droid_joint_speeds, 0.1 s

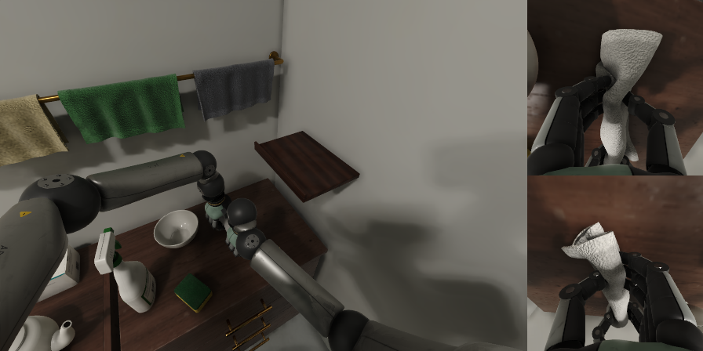R joints 20 -2 -41 94 29 -101 -107, 532 3 39, 20 3 -98, -48 87 -7, 8, tips 0 -12 144, 23 8 145, 0 13 147, -23 11 146. L joints 82 13 -104 66 -64 -8 -98, 644 67 40, 17 -4 -98, 48 -87 12, 14, tips 0 17 144, 23 -14 146, 0 -15 146, -23 -15 146. Torso joints 773. Base. Head -8 42. Camera 138 -12 707, 73 -10 -67, -14 -99 0

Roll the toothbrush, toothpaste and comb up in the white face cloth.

[-0.12, -0.17, 0.32, -0.06, -0.04, 0.04, -0.23, 1.00, 0.000, 0.000, 0.000, 0.000, 0.000, 0.000, 0.000, 0.000, 0.000, 0.000, 0.000, 0.000, 0.01, -0.31, -0.10, -0.46, -0.20, 0.16, -0.11, 1.00, 0.000, 0.000, 0.000, 0.000, 0.000, 0.000, 0.000, 0.000, 0.000, 0.000, 0.000, 0.000, -0.001, 0.000, 0.000, 0.00, 0.00, 0.00]
